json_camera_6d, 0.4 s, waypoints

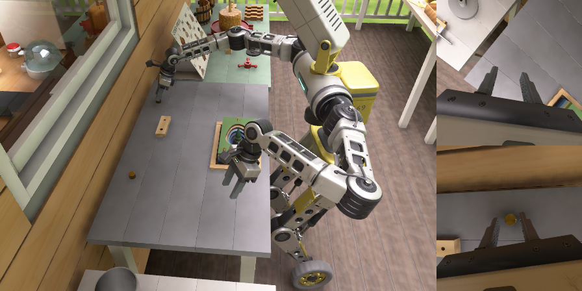R -278 -233 1629, -40 70 59, -9 -67 74, 40. L 36 125 1032, -34 79 52, -38 -62 69, 45. Base. Camera 956, -2 -74 -67
{"right": {"position": [-0.278, -0.233, 1.629], "rotation": [-0.912, -0.246, -0.329, -0.088, -0.666, 0.741], "gripper": 0.040}, "left": {"position": [0.036, 0.125, 1.032], "rotation": [-0.861, -0.031, -0.508, -0.382, -0.618, 0.687], "gripper": 0.045}, "base": [0.000, 0.000, 0.000]}

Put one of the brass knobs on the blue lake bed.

{"right": {"position": [-0.279, -0.225, 1.636], "rotation": [-0.915, -0.280, -0.290, -0.027, -0.675, 0.737], "gripper": 0.040}, "left": {"position": [0.036, 0.126, 1.032], "rotation": [-0.861, -0.031, -0.508, -0.382, -0.618, 0.687], "gripper": 0.045}, "base": [0.000, 0.000, 0.000]}
